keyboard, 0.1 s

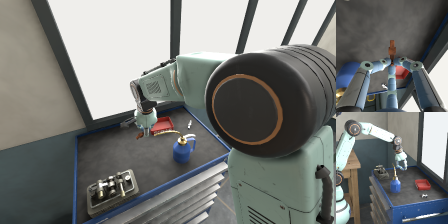R -98 441 479, -11 96 27, -14 -29 95, 5, tips 0 -11 146, 10 6 146, -8 4 145. Base. Camera 566, 0 58 81, 100 0 0

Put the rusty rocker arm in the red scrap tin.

> d9 f1 w20 i2 q2 x5 thumb 0 1 -1 index 1 -1 0
